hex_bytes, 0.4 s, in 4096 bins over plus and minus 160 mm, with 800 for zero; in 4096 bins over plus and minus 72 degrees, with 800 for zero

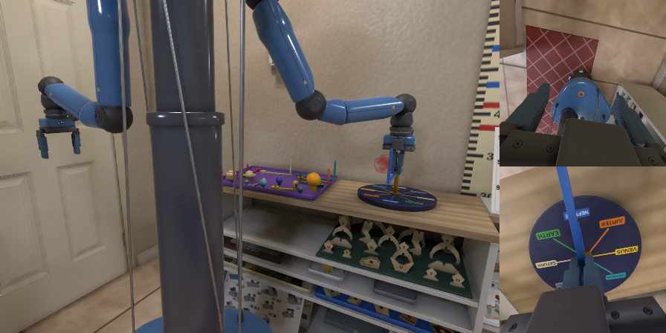R 514 221 944, 0 100 1, -81 0 58, 9. L -672 154 970, -3 100 2, 52 0 86, 94. Base. Camera 339, 0 21 98, 100 1 0

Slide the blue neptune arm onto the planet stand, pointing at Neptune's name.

80F7FAAFE800800800FFC800800800800800800000800800800
